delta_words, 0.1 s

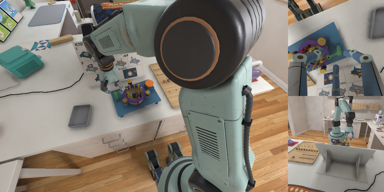R -155 468 356, 1 100 -1, -84 1 54, 53, tips 0 -41 147, 27 16 147, -27 16 147. Camera 642, 0 83 55, 100 0 0

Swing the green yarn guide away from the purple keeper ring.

R left 9 down 5 away 5 cw 3 tipleft 1 close 13t500512500i495497500m505497500
